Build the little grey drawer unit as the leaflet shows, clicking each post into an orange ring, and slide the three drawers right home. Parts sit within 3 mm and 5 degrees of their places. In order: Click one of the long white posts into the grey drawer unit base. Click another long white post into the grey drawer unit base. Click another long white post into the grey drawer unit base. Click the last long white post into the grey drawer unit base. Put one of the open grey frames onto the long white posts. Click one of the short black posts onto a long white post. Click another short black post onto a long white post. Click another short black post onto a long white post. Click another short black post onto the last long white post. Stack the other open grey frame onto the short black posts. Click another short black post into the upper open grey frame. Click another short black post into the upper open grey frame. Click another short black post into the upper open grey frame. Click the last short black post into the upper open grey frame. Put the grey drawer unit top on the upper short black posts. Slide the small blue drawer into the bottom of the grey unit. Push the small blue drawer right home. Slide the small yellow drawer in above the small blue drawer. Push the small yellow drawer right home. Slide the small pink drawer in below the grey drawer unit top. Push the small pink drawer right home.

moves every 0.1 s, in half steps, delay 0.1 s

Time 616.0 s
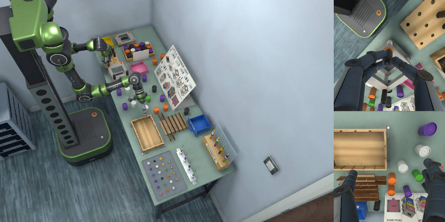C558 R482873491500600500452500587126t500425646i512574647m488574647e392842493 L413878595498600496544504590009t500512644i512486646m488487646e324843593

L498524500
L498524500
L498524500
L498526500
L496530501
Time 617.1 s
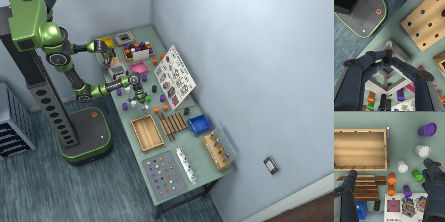C558 R482873491500600500452500587126t500425646i512574647m488574647e392842493 L414883595499600496544504590007t500511643i512485645m488488645e323843593

L498498500500500502500t500501500i500499500m500499500
Lt500502500i500498500m500498500
Lt500503500i500498500m500497500
Lt500504500i500497500m500496500
Lt500507501i500494500m500492500
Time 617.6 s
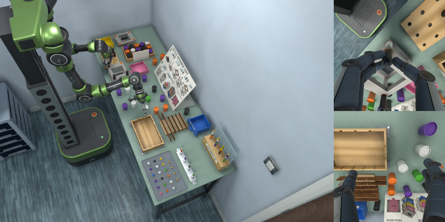C558 R482873492500600500452500587126t500425646i512574647m488574647e393843493 L414883595498600496544505590013t500514643i512482646m488485646e323843593

L498494500t500507502i500494501m500492501
L498476500t500506502i500497501m500495501
L499454504t500501502i500502501m500501501
L493434523t500497499i500503499m500504499
L489432550t500499500i500503500m500502500
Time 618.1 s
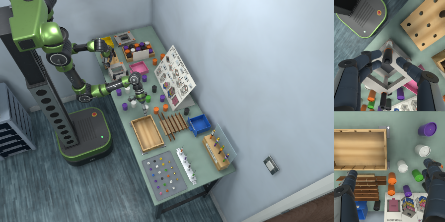C558 R482873491500600500452500587126t500425646i512574647m488574647e392842493 L414880595498600496544505590028t500522645i512477646m488478647e323843593

L484462581502500500500
L481504604
L479540616504500499500
L478560619
L478568619506502499500
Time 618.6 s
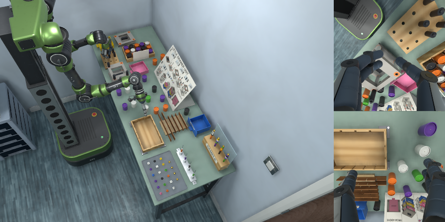C558 R482873491500600500452500587126t500425646i512574647m488574647e392842493 L411875611498600496544504590024t500521645i512480646m488480647e322843590

L477574617
L479576612506500499500
L479576604
L485570577
L489560548
